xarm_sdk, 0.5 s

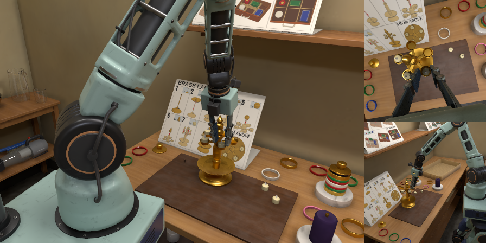R 519 -125 197, 28 -5 -96, -17 -99 1, 32. Base. Camera -314 -284 624, 86 31 -41, 35 -94 2
arm.set_servo_cartesian([518.8, -124.9, 197.4, 179.6, -16.8, -9.5])
arm.set_gripper_position(198)
base.move(0.0, 0.0, 0.0)

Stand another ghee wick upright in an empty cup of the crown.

arm.set_servo_cartesian([468.6, -167.8, 222.9, 180.0, -16.5, -16.3])
base.move(-0.1, -0.1, 0.0)
